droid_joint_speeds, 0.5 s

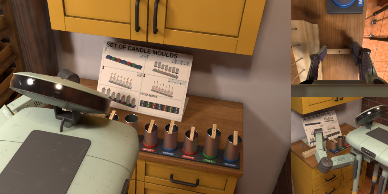R joints -94 101 68 125 60 96 54, 540 137 22, 0 -17 -98, -100 1 0, 71. Torso joints 611. Camera -478 -339 1017, 78 16 -60, 22 -97 3

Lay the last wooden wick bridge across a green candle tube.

[0.07, 0.17, -0.23, -0.09, -0.22, 0.07, -0.14, 0.52, 0.000]
